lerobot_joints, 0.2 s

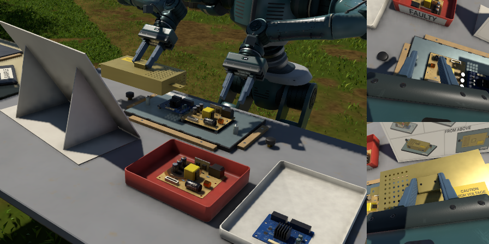R joints 87 53 -91 128 -143 78 82, 506 -180 144, 76 0 -65, -1 -100 0, 43. L joints 96 38 -106 124 -140 82 100, 494 126 108, 72 6 -69, 8 -100 -1, 44. Torso joints 378. Base. Camera 1392 586 520, -74 -51 -44, -58 81 3
{"right_j1.pos": 86.6, "right_j2.pos": 52.9, "right_j3.pos": -91.2, "right_j4.pos": 128.1, "right_j5.pos": -142.8, "right_j6.pos": 77.9, "right_j7.pos": 81.8, "right_grip.pos": 39, "left_j1.pos": 95.7, "left_j2.pos": 37.8, "left_j3.pos": -106.4, "left_j4.pos": 124.4, "left_j5.pos": -140.3, "left_j6.pos": 81.5, "left_j7.pos": 99.8, "left_grip.pos": 40, "t1.pos": 377.6, "forward.pos": 0.0, "left.pos": 0.0, "turn_left.pos": 0.0}

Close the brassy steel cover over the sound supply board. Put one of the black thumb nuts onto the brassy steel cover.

{"right_j1.pos": 86.7, "right_j2.pos": 42.3, "right_j3.pos": -91.1, "right_j4.pos": 126.1, "right_j5.pos": -143.5, "right_j6.pos": 84.3, "right_j7.pos": 87.0, "right_grip.pos": 30, "left_j1.pos": 96.6, "left_j2.pos": 43.1, "left_j3.pos": -106.8, "left_j4.pos": 125.1, "left_j5.pos": -138.7, "left_j6.pos": 79.2, "left_j7.pos": 97.1, "left_grip.pos": 39, "t1.pos": 376.9, "forward.pos": -0.2, "left.pos": -0.1, "turn_left.pos": 0.0}
